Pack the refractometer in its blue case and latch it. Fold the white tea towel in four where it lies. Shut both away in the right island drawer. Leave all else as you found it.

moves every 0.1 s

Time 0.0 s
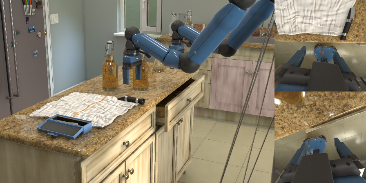C516 R553617802500600500557500583094e616581758 L489614709500600500556500583094e553580668

R500500500500500500460 L500500500500500500462
R504501499501499502460 L503500502502500503500
R511502497503498504460 L507501506505501508500
R524505492505495505500 L518503512505501508500
R538509488505492505466 L531505518503502503500
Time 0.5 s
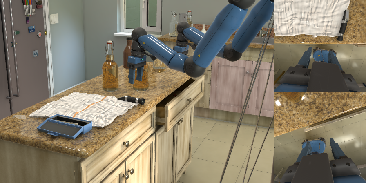C516 R558619801495600504553499585065e622586754 L493615712492600505557500582057e559584666

R550512484504489503500 L541507523502503500500
R557514482503488501500 L547509527501503500500
R560516481501488499500 L550510530500503499500
R560516480500487497500 L551511530499503498500
R560516480500487497500 L551511529499503497500
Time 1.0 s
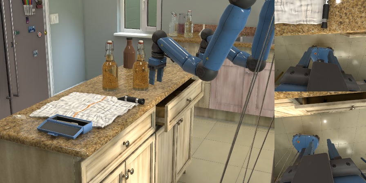C516 R591627789492599507530496595046e648596736 L521621728494600506562499578056e573589667

R560516480500487497500 L550510528499503497500
R557515480500488498500 L551511528499503497500
R552513482501489500500 L551511528498504497500
R541510486501492500500 L551510529497504497500
R526507492501495500500 L551509529496503497500
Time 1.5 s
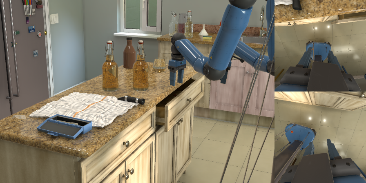C516 R617634780492599507512494599046e668596715 L547626742498600503567499575056e582590671

R513504496500497500500 L550510529497503498500
R504502499 L549511529499503499500
R500501500500500499500 L546510528500503499500
L542509524501503499500
L532506518501502500500
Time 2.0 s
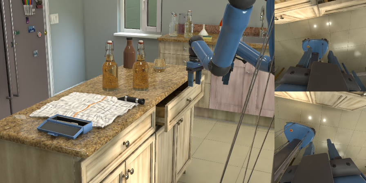C516 R620635779492599507510494599046e670595712 L573632757500600500571500571056e589587680

L520503511
L510501506
L503500503500501499500
hold
hold
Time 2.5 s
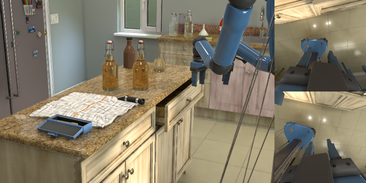C516 R620635779492599507510494599046e670595712 L579633760500600500572500570056e591586682

L500500499
B501501501
B505502503
B510504505
B516506508
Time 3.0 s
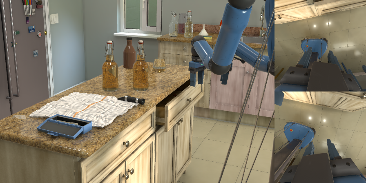C516 R617635779492599507509494599046e667595712 L576633760500600500571500570056e589586682

R497500501 B521509511
B525511514
B528513515
B531514517
B534515518
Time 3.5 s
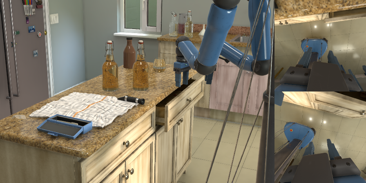C516 R596635781492599506504494600046e650595716 L556633759500600500567500574056e573586682

B536515520
B537516521
B538517521
B538517521
B538517521
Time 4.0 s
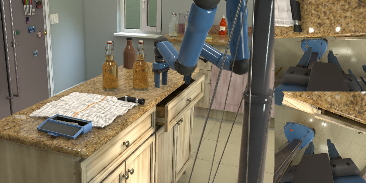C516 R562635780491599505495494600046e624595720 L524633755500600500561500580056e550586680

B536516520
B534515519
B532514518
B529513516
B526511514
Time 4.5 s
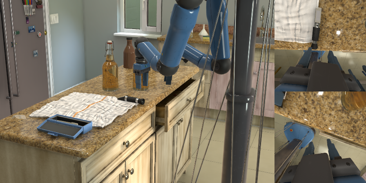C516 R536635777491599505488494599046e601595722 L500633750500600500555500584056e530586676

B521509512
B517507509
B512505506
B507503504
hold
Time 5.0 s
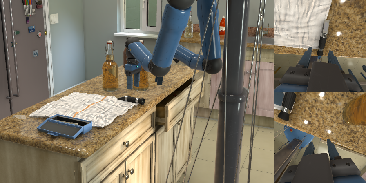C516 R525635776491599505485494599046e590595722 L490633747501600500553500585056e521586674

hold
hold
hold
hold
hold
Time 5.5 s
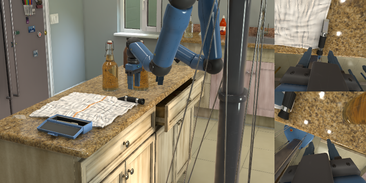C516 R526635776491599505485494599046e590595722 L491633747500600500553500585056e521586674

hold
hold
hold
hold
hold
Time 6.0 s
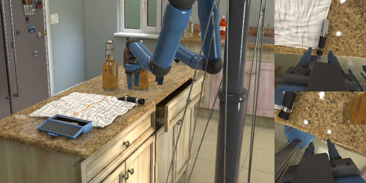C516 R526635776491599505485494599046e590595722 L491633747500600500553500585056e521586674

L498506502
L496513505
L494520508
L493526509501501500500
L495528507
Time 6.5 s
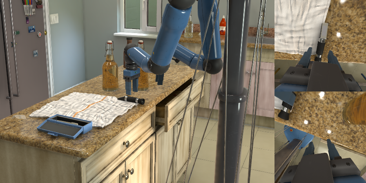C516 R526635776491599505485494599046e590595722 L488643751501600500553500585056e520585677

L498526504
L500521501
L500515500500500501460
L500508500500500501460
L500502500500500500460
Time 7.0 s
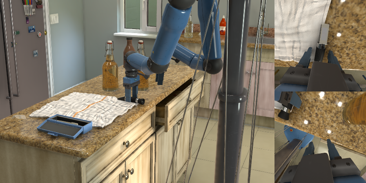C516 R526635776491599505485494599046e590595722 L488652751500600500553500585056e519584678

hold
hold
L500500500500500500460
L500500500500500500471
hold
L500499500
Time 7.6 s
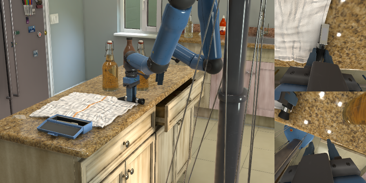C516 R526635776491599505485494599046e590595722 L488652751500600500553500585028e519584678

L499494499
L498486498
L497475495
L496467493
L492468487
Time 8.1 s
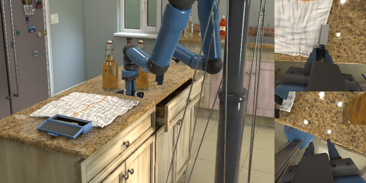C516 R526635776491599505485494599046e590595722 L486640749500600500553500584028e519585676

L486474479
L477484468498500501500
L470494459497499501500
L466498453497499501500
L464500450497499502500
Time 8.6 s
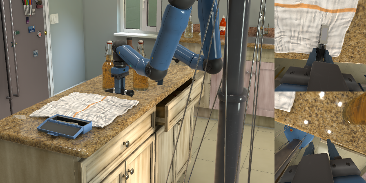C516 R526635776491599505485494599046e590595722 L471634728499600497553503585028e517589667

L465500450497499502500
L465500451497499502500
L465500451497499502500
L465500451
L464500451497499501500
